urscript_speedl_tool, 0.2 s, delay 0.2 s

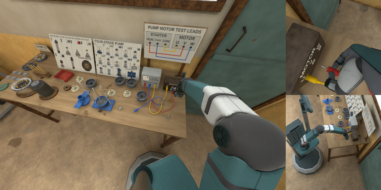R 224 606 432, -49 68 54, 71 67 -20, 1, tips 18 34 106, 19 56 108, 7 45 63. Base. Head 70 56. Camera 667, 0 83 56, 100 0 0

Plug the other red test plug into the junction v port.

speedl(in_tool([0.007, 0.011, 0.014, 0.00, 0.00, 0.00]), a=5)
rq_move(255)
set_thumb([-0.007, -0.033, 0.022])
set_index([-0.008, 0.030, 0.022])
set_middle([0.000, 0.005, -0.005])
set_base([0.000, 0.000, 0.00])
set_head([0.00, 0.00])
